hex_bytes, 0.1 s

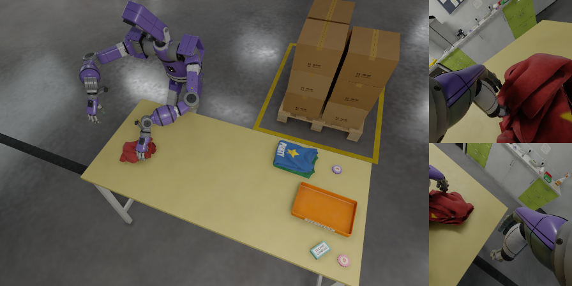R -761 1229 1136, 5 99 17, -27 17 -95, 49, tips 15 15 124, 21 79 125, 4 79 125, -13 80 122. L -509 1391 965, 0 100 0, 37 0 93, 45, tips 15 -17 124, 21 -77 126, 4 -76 125, -12 -76 122. Base. Camera 1432, -4 80 60, 100 5 0

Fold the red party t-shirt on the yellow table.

8008008008008008007B780080080080080080080080080080080080080080080080080080099680084C80D8007DC80D80080080D8007DC800800800800
